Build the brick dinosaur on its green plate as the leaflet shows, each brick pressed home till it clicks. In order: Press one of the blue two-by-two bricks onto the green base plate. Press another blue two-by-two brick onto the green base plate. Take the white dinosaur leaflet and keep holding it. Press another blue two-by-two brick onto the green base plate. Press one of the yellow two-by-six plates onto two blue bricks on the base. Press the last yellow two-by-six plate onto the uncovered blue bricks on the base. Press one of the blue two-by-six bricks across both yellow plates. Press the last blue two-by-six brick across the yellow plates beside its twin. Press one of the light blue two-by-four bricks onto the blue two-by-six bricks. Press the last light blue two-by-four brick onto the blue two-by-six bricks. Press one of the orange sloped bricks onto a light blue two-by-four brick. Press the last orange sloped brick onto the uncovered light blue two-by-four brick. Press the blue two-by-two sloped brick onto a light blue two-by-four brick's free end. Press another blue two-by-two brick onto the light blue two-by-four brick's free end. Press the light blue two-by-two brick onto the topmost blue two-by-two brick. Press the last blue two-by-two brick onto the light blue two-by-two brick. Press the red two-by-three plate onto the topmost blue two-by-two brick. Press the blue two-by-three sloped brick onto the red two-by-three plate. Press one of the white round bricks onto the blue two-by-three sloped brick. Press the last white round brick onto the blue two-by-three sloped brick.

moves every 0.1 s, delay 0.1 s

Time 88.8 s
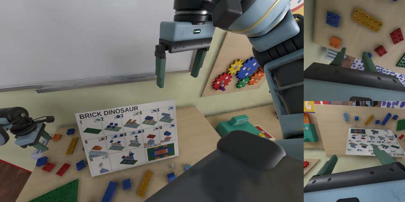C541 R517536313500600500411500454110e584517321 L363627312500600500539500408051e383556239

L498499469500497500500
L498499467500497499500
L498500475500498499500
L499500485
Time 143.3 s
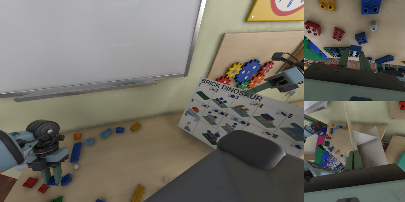C541 R596564333428569510556550566003e640561260 L399626273504585448600500507031e377556231

L502500488500481500500
L502500488500481500500
L502499488500482500500
L501500488500482500500
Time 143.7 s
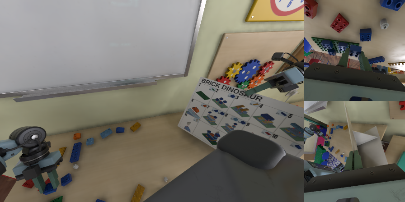C541 R596564333428569510556550566003e640561260 L400626267518585451594500535031e373557223

L501500489500481499500e491497479
L502500489500481499500
L501499489500482500500
L501499489500482500500e494505475
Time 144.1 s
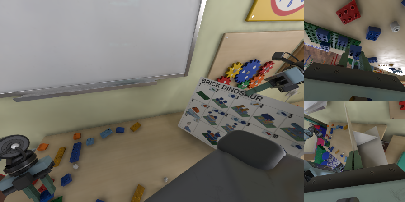C541 R596564333428569510557550566003e640561260 L401626262532585458580500560031e369556214

L501500489499481500500e494503474
L501500488499481500500
L501500489500481500500
L501499490500481500500
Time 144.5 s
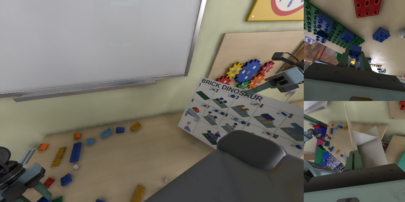C541 R596564333428569510557550566003e640561260 L402626257542585468560500580031e366557203

L501500490500483500500
L500500494500490500500
hold
hold
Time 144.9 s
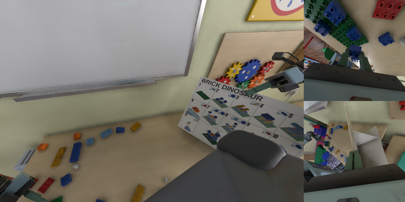C541 R596564333428569510557550566003e640561260 L402625254548585479540500591031e365556193

L500500496500492500500
L500500491500484500500
L500500489500481500500
L500500489500481500500
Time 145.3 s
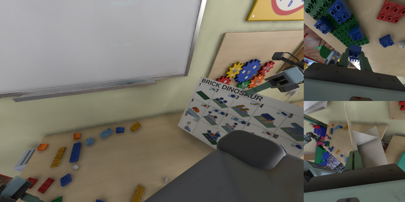C541 R596564333428569510556550566003e640561259 L402625252550585484529500596031e364556188

L500500490500481500500
L500500490500482500500
L500500489500482500500
L499500489500481500500
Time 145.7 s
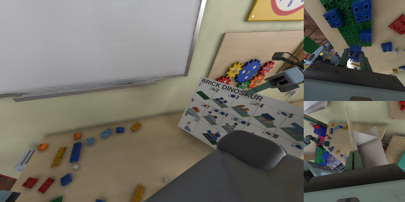C541 R596564333428569510557550566003e640561260 L402626247552585499502500600031e365554176

L499501490500481500500
L499502490500482500500
L499505490500483500500
L499508491500485500500
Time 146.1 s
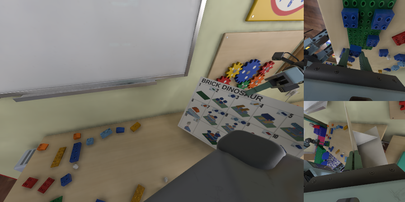C541 R596564333428569510557550566003e640561260 L402626243550585514474500596031e368552164

L499510494500489500500
L499511496500494500500
L500508498500497500500
hold
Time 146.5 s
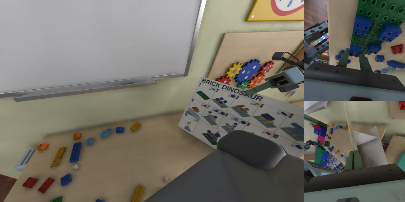C541 R596564333428569510557550566003e640561260 L401630240547585522458500591031e369551158

hold
hold
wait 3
L499506500
L499511500
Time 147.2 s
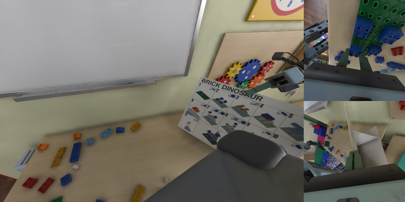C541 R596564333428569510557550566003e640561260 L401631240547585523457500590031e369551158

L500510500
L500505500
L500503500
L500503500
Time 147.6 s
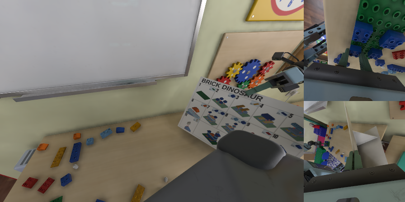C541 R596564333428569510557550566003e640561260 L401634240547585522457500590031e369552160

L500503500
hold
hold
L500502500499500501500
hold
